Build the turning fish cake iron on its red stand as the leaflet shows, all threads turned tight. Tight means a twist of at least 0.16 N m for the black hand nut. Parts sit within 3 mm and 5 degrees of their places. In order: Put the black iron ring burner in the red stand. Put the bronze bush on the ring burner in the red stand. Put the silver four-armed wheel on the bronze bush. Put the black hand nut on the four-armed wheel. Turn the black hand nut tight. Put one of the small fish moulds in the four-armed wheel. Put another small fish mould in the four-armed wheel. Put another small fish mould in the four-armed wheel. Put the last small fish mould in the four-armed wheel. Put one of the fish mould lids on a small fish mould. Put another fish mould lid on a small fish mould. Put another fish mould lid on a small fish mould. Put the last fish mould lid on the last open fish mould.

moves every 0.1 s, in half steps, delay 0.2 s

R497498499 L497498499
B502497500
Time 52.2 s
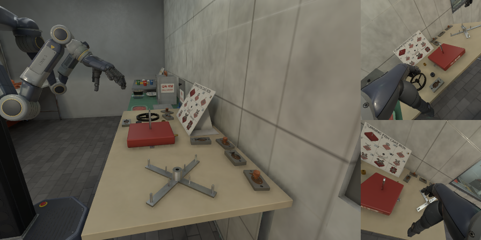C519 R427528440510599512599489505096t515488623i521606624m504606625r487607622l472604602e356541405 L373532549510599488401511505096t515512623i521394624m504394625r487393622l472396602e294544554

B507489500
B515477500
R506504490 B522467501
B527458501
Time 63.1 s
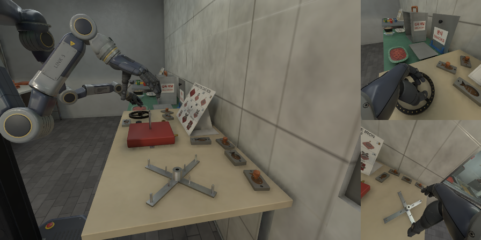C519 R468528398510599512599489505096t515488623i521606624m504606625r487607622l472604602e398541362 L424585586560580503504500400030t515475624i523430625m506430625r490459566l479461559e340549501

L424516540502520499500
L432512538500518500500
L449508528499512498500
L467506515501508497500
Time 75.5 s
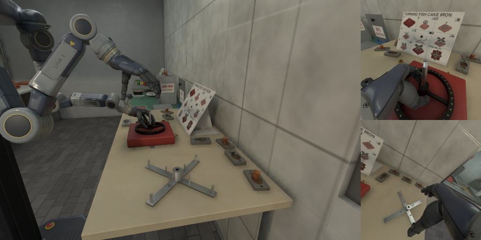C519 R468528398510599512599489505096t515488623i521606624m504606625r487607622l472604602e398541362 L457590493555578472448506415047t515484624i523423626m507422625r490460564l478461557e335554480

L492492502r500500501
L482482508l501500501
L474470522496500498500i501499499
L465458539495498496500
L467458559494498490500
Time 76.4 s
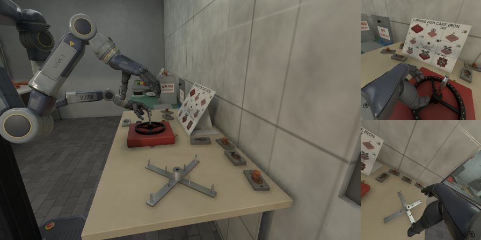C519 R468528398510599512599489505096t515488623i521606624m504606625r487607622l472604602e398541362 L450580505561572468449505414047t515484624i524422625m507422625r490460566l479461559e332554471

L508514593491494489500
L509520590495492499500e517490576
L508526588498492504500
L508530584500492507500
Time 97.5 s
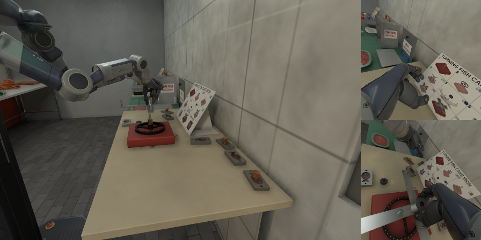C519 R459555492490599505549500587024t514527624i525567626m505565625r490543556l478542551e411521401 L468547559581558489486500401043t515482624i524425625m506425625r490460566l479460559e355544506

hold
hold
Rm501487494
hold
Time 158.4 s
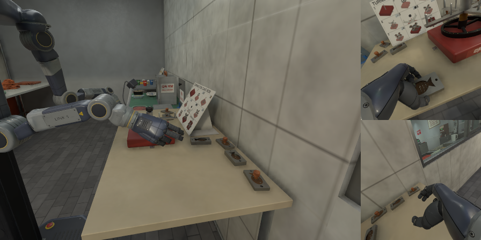C519 R495559390555557561574500433050t515514624i524579625m506579625r490541566l479539560e371553373 L406605546506595470403499478032t515485624i515420625m507457569r490460561l479461555e344552489

L506462494m500500497r500499498l500499498
L520438486502502499500
L532420479e500500504
L542414473500502500500m500499498r499499499l500499499
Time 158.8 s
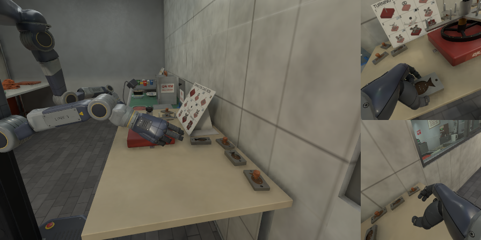C519 R495559390555557561574500433050t515514624i524579625m506579625r490541566l479539560e371553373 L407599545506595470402499478032t515485624i515420625m507457565r491460558l479460553e344552489

L547414470500502500500
L551416468499504498500
L552418467m500499499r500499499l500499499
L556422465500504500500
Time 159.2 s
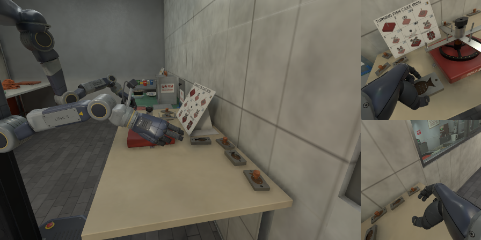C519 R495559390555557561574500433050t515514624i524579625m506579625r490541566l479539560e371553373 L417581539506595471402500480033t515485624i515420625m507456563r490459557l478459552e346552490

L560428460
L567438456500504500500
L573450454
L573466454499504498500
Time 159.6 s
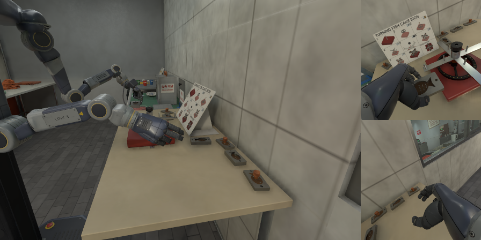C519 R495559390555557561574500433050t515514624i524579625m506580625r490541566l479539560e371553373 L430566531505595471402499482033t515485624i515420625m507455562r490458556l478458551e351550495

L570482456499504498500
L565494457500504500500
L559504463
L539516475
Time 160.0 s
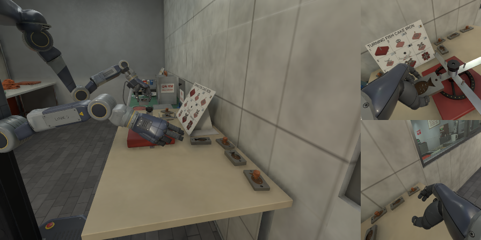C519 R495559390555557561574500433050t515514624i524579625m506579625r490541566l479539560e371553373 L446560522504595470401499485033t515485624i515420625m507455562r490458556l478458551e360546498

L516524488
L502518496
L499508498
L497502499
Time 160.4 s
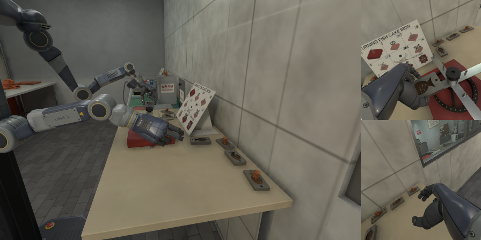C519 R495559390555557561574500433050t515514624i524579625m506580625r490541566l479539560e371553373 L454564517503595470401499486033t515485624i515420625m507455562r490458556l478458551e363545498

hold
hold
hold
L499498498500502500500
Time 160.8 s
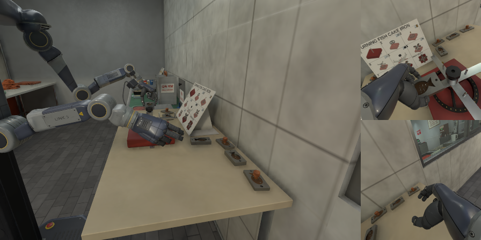C519 R495559390555557561574500433050t515514624i524579625m506579625r490541566l479539560e371553373 L454565517504595470401499486033t515485624i515420625m507455562r490458556l478458551e363545497

L499500498
L497502499
L496504498497500499500
L496504498
L497506499
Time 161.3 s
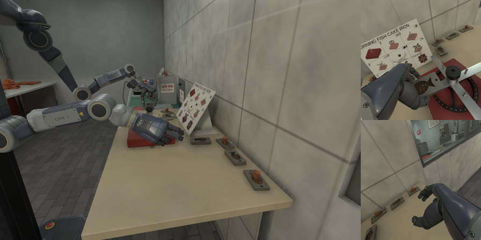C519 R495559390555557561574500433050t515514624i524579625m506579625r490541566l479539560e371553373 L454566517503595470401499487033t515485624i515420625m507455562r490458556l478458551e363545497

L499508498
L499508498
L499508498
L497508499
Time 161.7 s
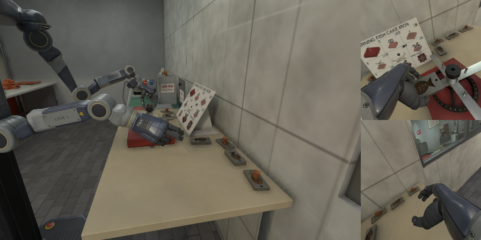C519 R495559390555557561574500433050t515514624i524579625m506579625r490541566l479539560e371553373 L454568517503595469401499487033t515485624i515420625m507455562r490458556l478458551e362546497

L497506499
L497506499
L497508499
L499508498
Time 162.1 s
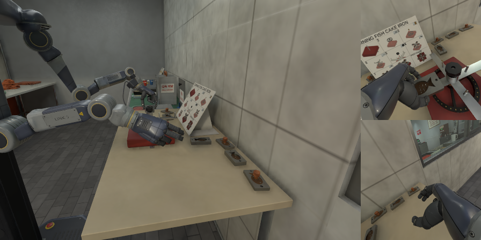C519 R495559390555557561574500433050t515514624i524579625m506579625r490541566l479539560e371553373 L454570517503595469401499487033t515485624i515420625m507455562r490458556l478458551e362546496

L499508498
L497508499
L496508498
L497508499
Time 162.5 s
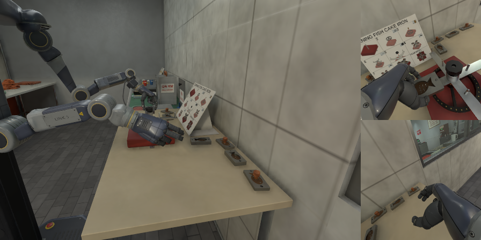C519 R495559390555557561574500433050t515514624i524579625m506579625r490541566l479539560e371553373 L454573517503595469401499487033t515485624i515420625m507455562r490458556l478458551e362546496

L499508498
L499506498
L499504498
hold
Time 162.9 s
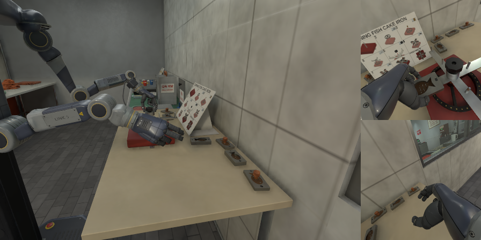C519 R495559390555557561574500433050t515514624i524579625m506580625r490541566l479539560e371553373 L454575517503595469401499487033t515485624i515420625m507455562r490458556l478458551e361547495

hold
L495498499
L495498499500498500500t503481497r500499500
L492500498500494500500
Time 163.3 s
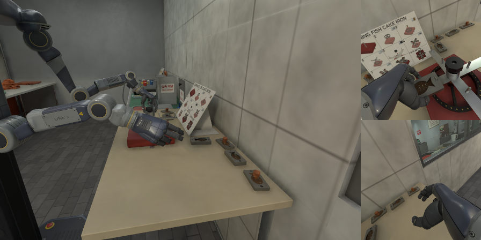C519 R495559390555557561574500433050t515514624i524579625m506579625r490541566l479539560e371553373 L454576517503595469401499487033t515485624i515420625m507455562r490458556l478458551e361547495

L492498498500492500500
L492498498500494500500
L493500497500496500500t501486498i501514498
L496500498497496499500t500495500i500505500
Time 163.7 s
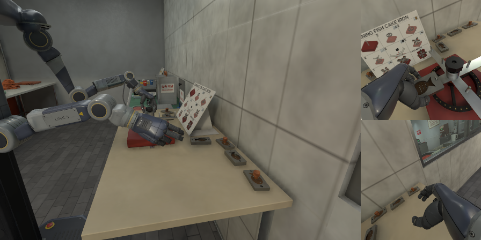C519 R495559390555557561574500433050t515514624i524579625m506579625r490541566l479539560e371553373 L453576517505595469402499483033t516485624i515420625m507455562r490457556l478458551e360547494

L497498499495498499500t500501500i500499500
L498498501495500499500t500502500i500498500
L498498501495500499500t500503500i500497500
Lt500504500i500496500
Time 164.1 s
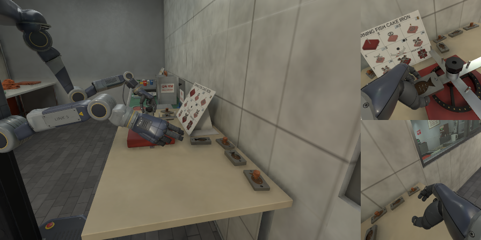C519 R495559390555557561574500433050t515514624i524579625m506579625r490541566l479539560e371553373 L453576517506594466402499481035t515487624i514418625m507455562r490457556l478458551e359548493

Lt500508500i500493500m500501505r500502503l501502502
Li501495500m500502507r500503504l500501503
Lm500501508r500502506l500502505
R497498502500498500500 L497494499m500500506
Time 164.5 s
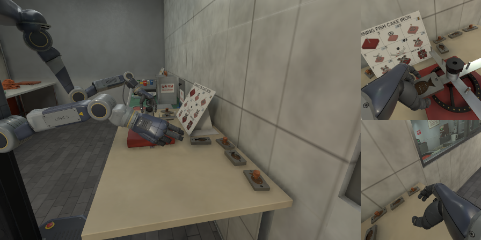C519 R495559390555557561574500433050t515514624i524579625m506579625r490541566l479539560e371553373 L453576517506593465402499481044t515493624i514412625m507456565r490459558l478459552e359548494

R491498517500496500500 L496482500m500500504
R485498537500492500500 L493466504500496500500m500500503r500500502l501500502
R478500564500486500500 L486448515500486500500r500500502
R473500584500480500500 L479436527500476500500r500500502l500500502
